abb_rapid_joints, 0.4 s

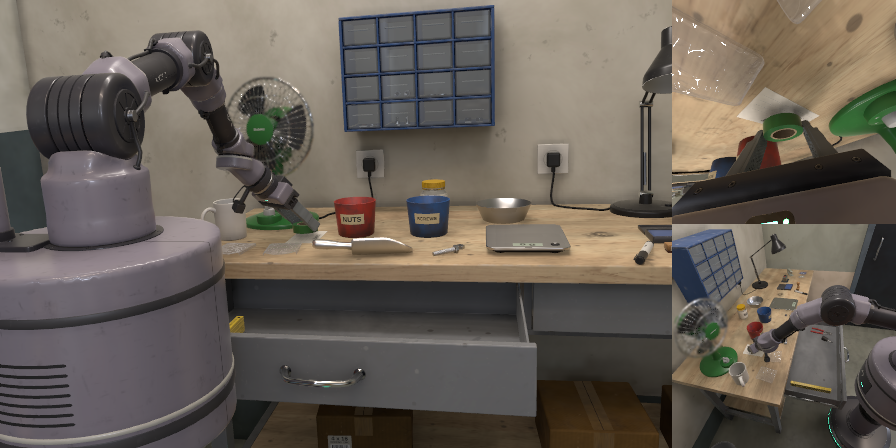R joints -3 70 67 -86 32 -82, 755 -78 190, 56 -42 -71, 60 80 -1, 60. Torso joints 160. Camera -740 -514 520, 95 23 -21, 22 -97 -6
MoveAbsJ [-3.1,69.7,66.8,-85.6,31.9,-81.8], vmax, fine, tool0;
g_MoveTo 60.0;
Set_torso [160.3];

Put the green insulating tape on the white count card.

MoveAbsJ [-3.1,72.5,64.2,-87.2,31.9,-80.2], vmax, fine, tool0;
g_MoveTo 82.0;
